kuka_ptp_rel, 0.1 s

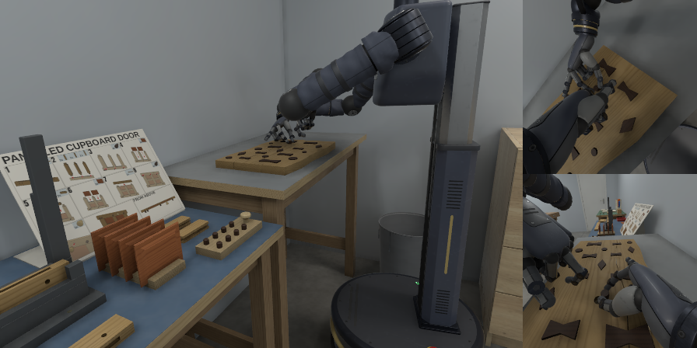R joints 31 39 -30 80 103 -84 -33, 468 -182 884, -51 41 -76, 52 85 11, 61, tips 24 35 124, 22 65 126, 4 158 97, -9 40 66, -21 39 60. L joints 60 -2 -81 104 43 -99 70, 356 -137 918, -26 13 -96, -86 42 29, 0, tips 65 -96 79, 20 -42 64, 5 -84 111, -10 -38 59, -24 -37 55. Torso joints 723. Base. Camera 150 1173 1133, 30 -91 -27, -95 -30 -5

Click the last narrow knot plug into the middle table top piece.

R: PTP_REL {A1 -1.84, A2 0.58, A3 1.08, A4 1.43, A5 0.68, A6 1.24, A7 -0.35}
R: GRIP(57.0)
